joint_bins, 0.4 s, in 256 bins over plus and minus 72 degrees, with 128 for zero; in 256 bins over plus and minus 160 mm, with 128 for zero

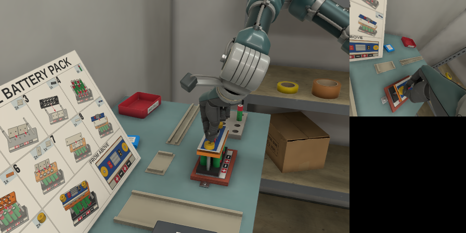R joints 120 19 -113 118 89 -98 146, 450 -38 120, 1 0 -100, 59 -80 1, 0, tips 15 40 124, 17 52 125, 6 44 68, -10 41 61, -22 40 55. Torso joints 626. Base. Camera 289 666 517, 30 -85 -44, -94 -33 0

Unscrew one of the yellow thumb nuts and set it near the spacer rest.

127 128 128 128 127 128 129 0 128 127 127 128 129 129 128 128 128 128 128 128 128 128 128 128 128 128 128
